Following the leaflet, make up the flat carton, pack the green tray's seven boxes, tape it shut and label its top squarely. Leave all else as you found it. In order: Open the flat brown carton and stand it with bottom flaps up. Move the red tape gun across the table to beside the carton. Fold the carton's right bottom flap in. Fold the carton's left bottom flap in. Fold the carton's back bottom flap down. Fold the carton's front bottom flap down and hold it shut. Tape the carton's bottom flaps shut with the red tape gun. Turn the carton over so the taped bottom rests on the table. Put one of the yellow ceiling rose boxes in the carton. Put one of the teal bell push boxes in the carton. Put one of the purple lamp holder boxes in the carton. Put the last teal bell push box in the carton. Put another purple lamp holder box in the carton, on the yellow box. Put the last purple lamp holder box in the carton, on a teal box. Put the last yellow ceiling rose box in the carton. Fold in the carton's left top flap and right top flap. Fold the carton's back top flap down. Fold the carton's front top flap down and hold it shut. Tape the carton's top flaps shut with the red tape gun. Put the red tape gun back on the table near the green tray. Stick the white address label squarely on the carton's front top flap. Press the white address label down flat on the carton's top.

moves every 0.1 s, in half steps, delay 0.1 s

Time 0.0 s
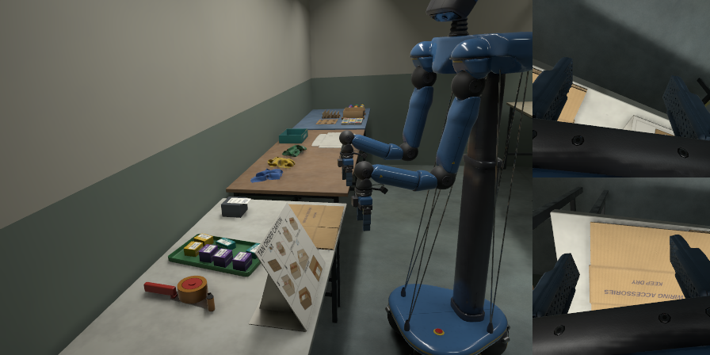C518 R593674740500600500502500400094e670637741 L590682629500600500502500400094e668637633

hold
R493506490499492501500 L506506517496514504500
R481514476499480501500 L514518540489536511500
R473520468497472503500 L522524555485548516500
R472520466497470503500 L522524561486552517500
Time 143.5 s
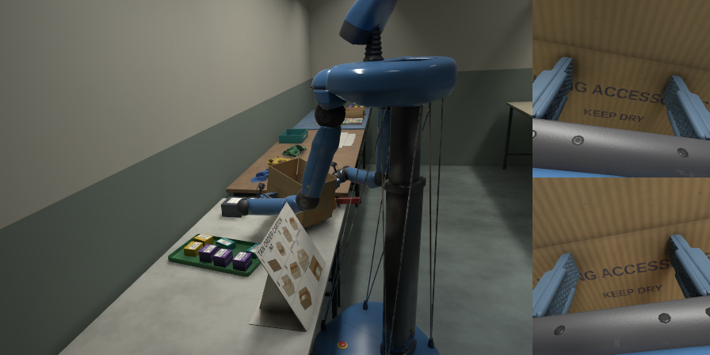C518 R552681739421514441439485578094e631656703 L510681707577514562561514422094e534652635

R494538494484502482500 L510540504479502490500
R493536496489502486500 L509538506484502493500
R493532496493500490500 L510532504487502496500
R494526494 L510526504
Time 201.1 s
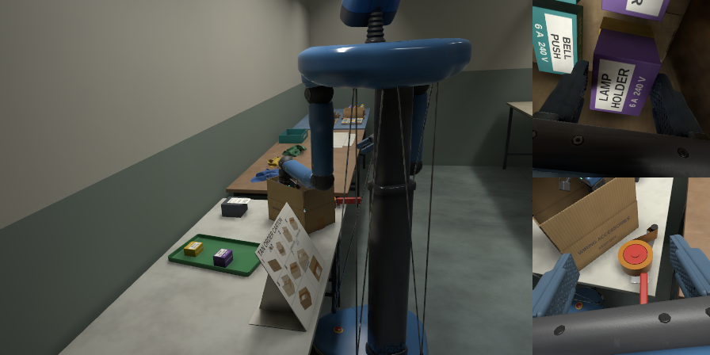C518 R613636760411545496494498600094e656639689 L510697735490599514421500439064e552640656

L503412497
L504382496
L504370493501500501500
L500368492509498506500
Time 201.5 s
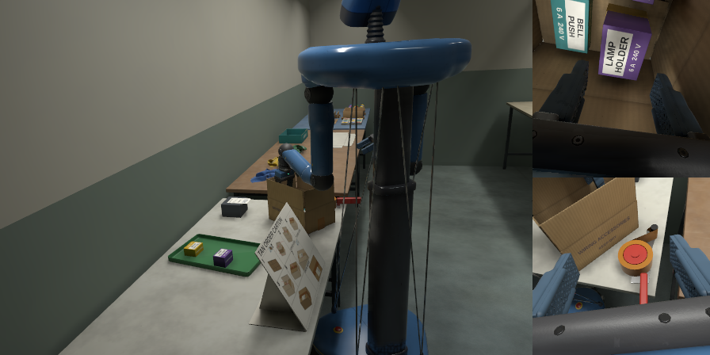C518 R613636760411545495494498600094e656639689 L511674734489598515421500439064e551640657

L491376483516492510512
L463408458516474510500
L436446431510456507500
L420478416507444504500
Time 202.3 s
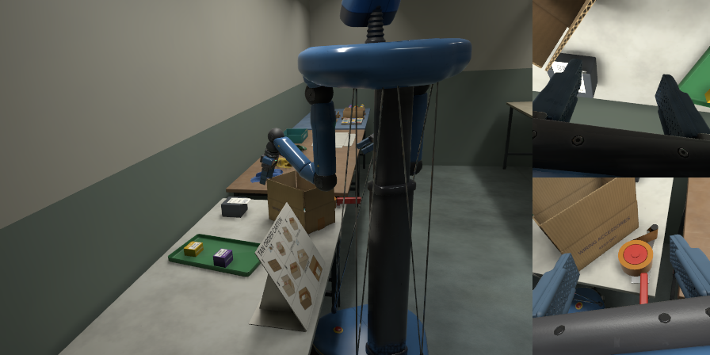C518 R613636760411545496494498600094e656639689 L486657706474596512474505404076e555639655

L429538399496434493500
L432542396496434493500
L436544394496436493500
L439546391496436493500
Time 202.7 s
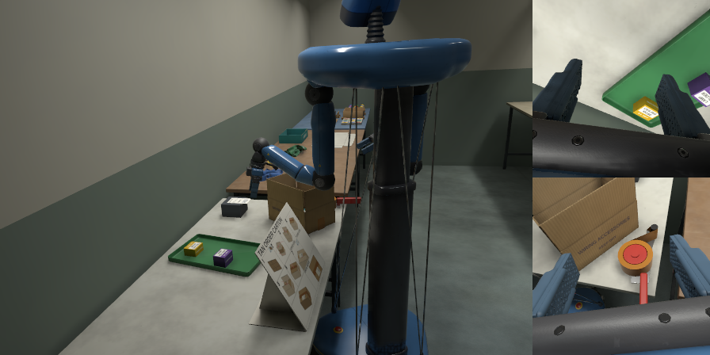C518 R613636760411545496494498600094e656639689 L471666684478598498522503403076e552640657

L440548387497434494500
L443548384499434496500
L444546383499436499500
L446546384499438499500
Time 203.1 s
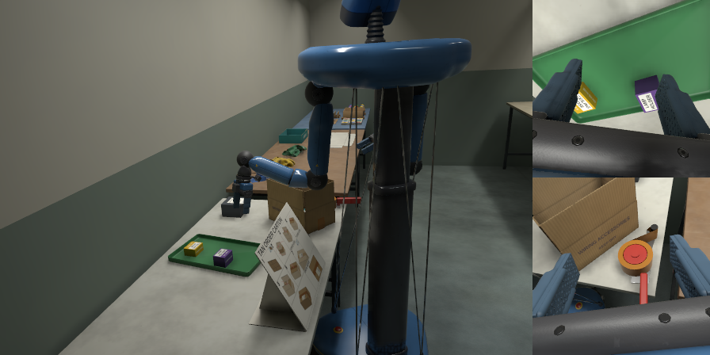C518 R613636760411545495494498600094e656639689 L458676659486598488565500424076e543639659

L447544386501438499500
L451540393501442499500
L458536405500450500500
L476520442499470501500
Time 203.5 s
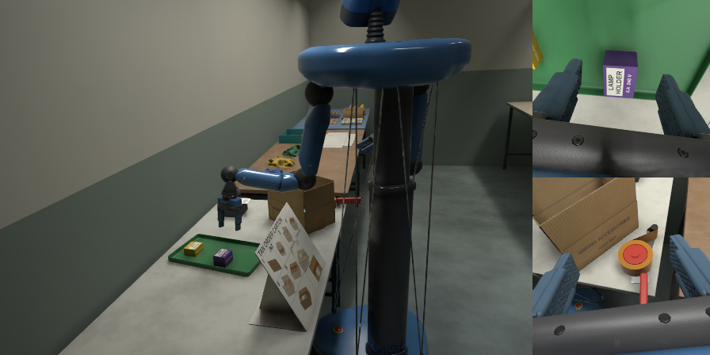C518 R613636760411545495494498600094e656639689 L448686637493599485591500458076e530637655

L491506480
hold
L500498500
hold
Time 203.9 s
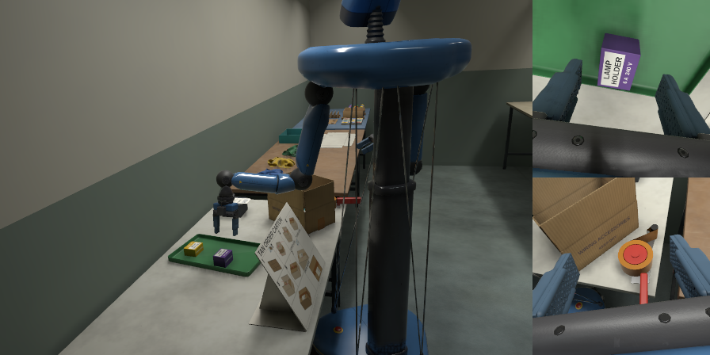C518 R613636760411545495494498600094e656639689 L447686634493599484592500462076e529637655

hold
hold
L499500499
hold
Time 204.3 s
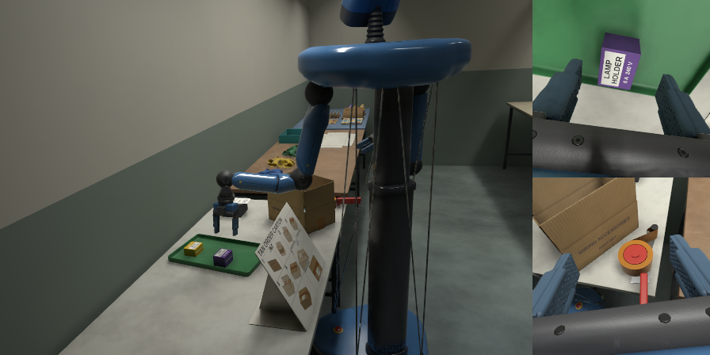C518 R613636760411545496494498600094e656639689 L446686634493599484592500462076e529637655

hold
L491522477
L483544455
L483550455
L486548466
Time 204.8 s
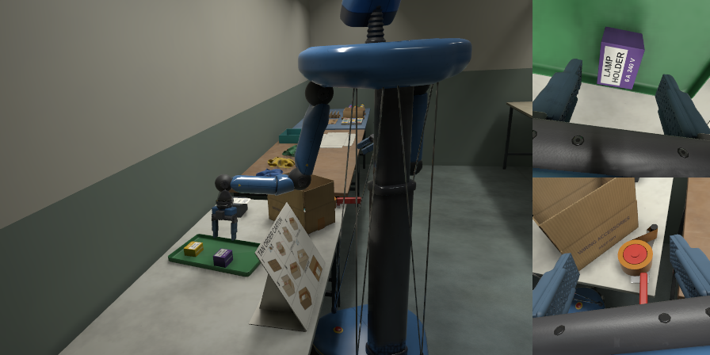C518 R613636760411545495494498600094e656639689 L444692628493599484592500462076e526636653

L491546480
L499544493
L500540500
L500538500
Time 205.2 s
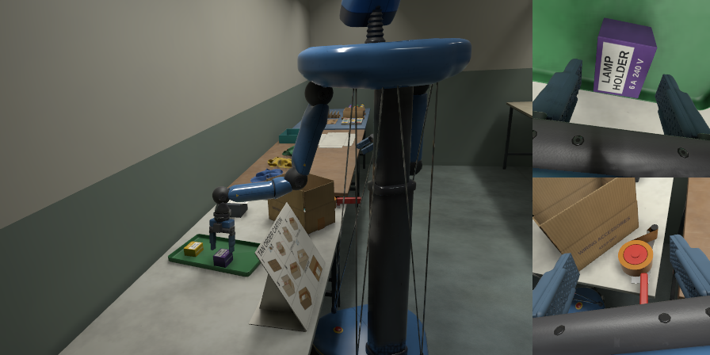C518 R613636760411545496494498600094e656639689 L442703624493599484592500462076e523635651

L500524500
hold
hold
L501498501500500500474
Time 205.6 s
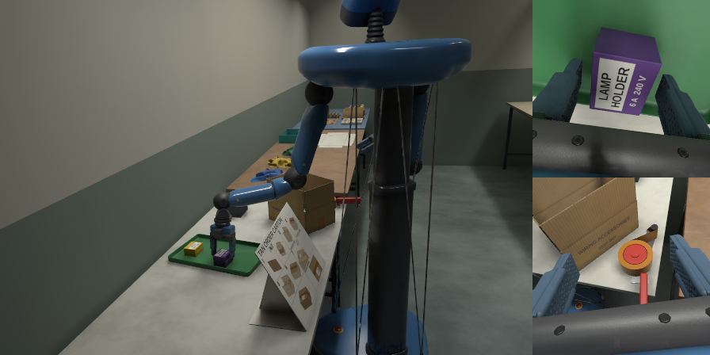C518 R613636760411545496494498600094e656639689 L442707624493598484592500462076e523635651

hold
L500500500
hold
hold
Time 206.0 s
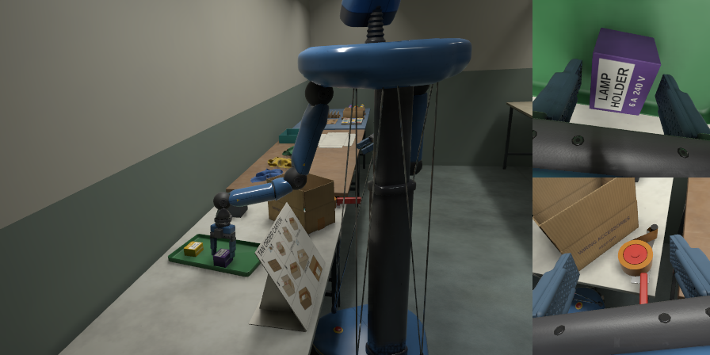C518 R613636760411545495494498600094e656639689 L442707624493598484592500462073e523635651

hold
hold
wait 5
L503498500
hold
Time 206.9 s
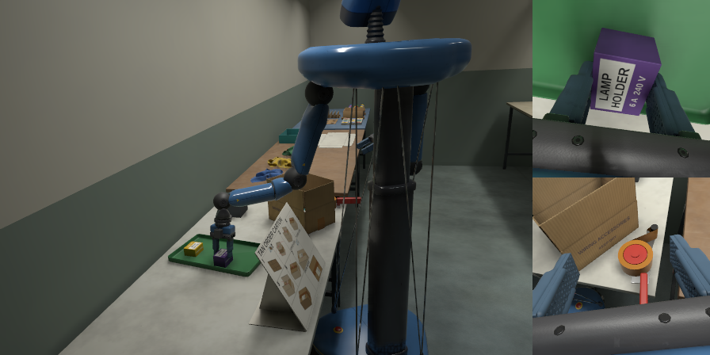C518 R613636760411545496494498600094e656639689 L442707624493598484592500462053e523635651

hold
hold
L499460501
L500422506500502500500
